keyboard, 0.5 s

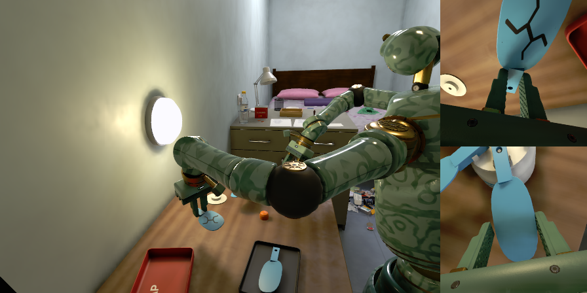R 243 467 972, -54 83 -16, -26 1 97, 55. L -80 431 668, 0 97 25, -83 14 -53, 17. Base. Camera 1317, -2 34 94, 100 5 0

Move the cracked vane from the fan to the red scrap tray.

R> x1 L> a57 f26 s92 i7 e27 j9 x16
